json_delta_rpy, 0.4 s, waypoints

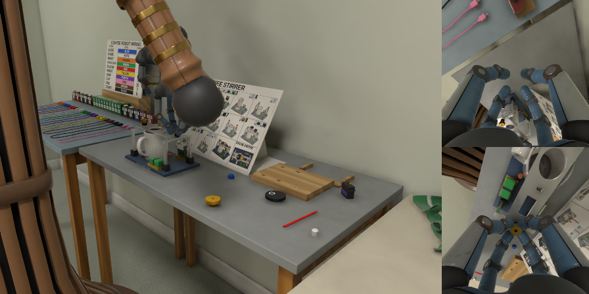R 399 -87 144, -1 0 -100, 95 -31 -1, 18, tips 0 -18 178, 19 0 178, 0 20 178, -18 0 178. L 577 310 206, 0 0 -100, 96 28 0, 36, tips 0 28 179, 28 0 179, 0 -27 179, -28 0 178. Base. Camera -281 -1000 452, 66 68 -31, 72 -69 1

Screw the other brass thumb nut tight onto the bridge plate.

{"right": {"position": {"x": 0.3, "y": 0.2, "z": 1.6}, "rotation": {"roll": 0.0, "pitch": -0.1, "yaw": 0.1}, "grip": 0.11, "thumb": {"thumb_x": 0.0, "thumb_y": -2.2, "thumb_z": 0.4}, "index": {"index_x": 1.2, "index_y": 0.0, "index_z": 0.1}, "middle": {"middle_x": 0.0, "middle_y": 1.2, "middle_z": 0.1}, "ring": {"ring_x": -1.2, "ring_y": 0.0, "ring_z": 0.1}}, "left": {"position": {"x": -0.2, "y": 0.2, "z": 0.2}, "rotation": {"roll": 0.1, "pitch": 0.0, "yaw": 0.0}, "thumb": {"thumb_x": 0.0, "thumb_y": -0.2, "thumb_z": -0.1}, "index": {"index_x": 0.1, "index_y": 0.1, "index_z": 0.0}, "middle": {"middle_x": 0.1, "middle_y": 0.0, "middle_z": 0.0}, "ring": {"ring_x": 0.1, "ring_y": -0.1, "ring_z": 0.0}}, "base": {"forward": 0.2, "left": 0.0, "turn_left": 0.0}}
